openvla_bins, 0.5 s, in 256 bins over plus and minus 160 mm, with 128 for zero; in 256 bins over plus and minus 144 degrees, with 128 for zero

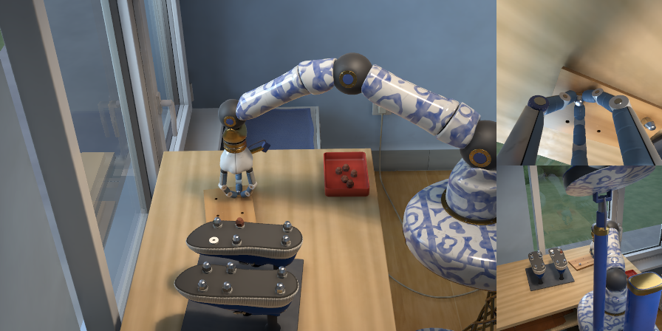R -25 71 1979, 5 79 60, -2 61 -80, 12, tips 0 -14 146, 13 7 145, -12 8 145. Base. Camera 1278, -6 -80 -60

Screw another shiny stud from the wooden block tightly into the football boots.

104 127 133 128 128 128 0 128 128 128 128 128 128 128 128 128 128 128 128
